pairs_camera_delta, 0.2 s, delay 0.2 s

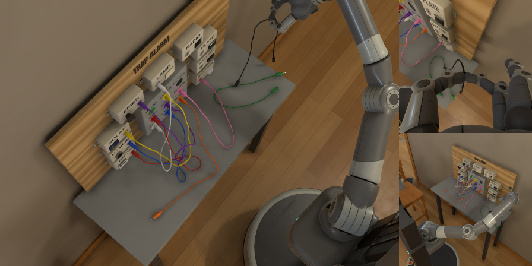R 252 -405 1471, -68 21 70, 8 -93 35, 0, tips 0 -12 158, 30 95 176, 0 6 161, -30 94 176. Base. Camera 1490, 3 -38 -92

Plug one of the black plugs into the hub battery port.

position x=-23 y=-10 z=-77 rotation rx=-0.1 ry=-0.6 rz=+0.3 thumb thumb_x=+0 thumb_y=+4 thumb_z=-3 index index_x=+0 index_y=+0 index_z=+0 middle middle_x=+0 middle_y=-10 middle_z=-6 ring ring_x=+0 ring_y=+0 ring_z=+0 | base forward=+0 left=+0 turn_left=+0.0
